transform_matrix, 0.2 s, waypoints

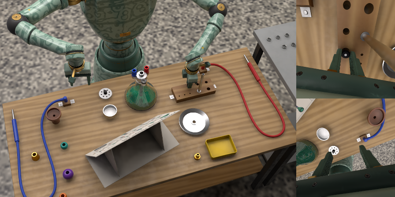R 464 -301 254, 1 0 -100, -22 -98 0, 68. L 489 251 53, 0 1 -100, 98 -21 0, 21. Base. Camera 1534 -367 1719, -51 19 -84, 31 95 3
right matrix: 0.976 -0.218 0.006 0.464 -0.218 -0.976 -0.003 -0.301 0.006 0.002 -1.000 0.254; gripper: 0.068
left matrix: 0.212 0.977 0.000 0.489 0.977 -0.212 0.012 0.251 0.012 -0.002 -1.000 0.053; gripper: 0.021
base: 0.000 0.000 0.000

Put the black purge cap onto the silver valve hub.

right matrix: 0.976 -0.219 0.008 0.464 -0.219 -0.976 -0.002 -0.302 0.008 0.000 -1.000 0.254
left matrix: 0.152 0.988 0.000 0.489 0.988 -0.152 0.012 0.246 0.012 -0.002 -1.000 0.074; gripper: 0.015
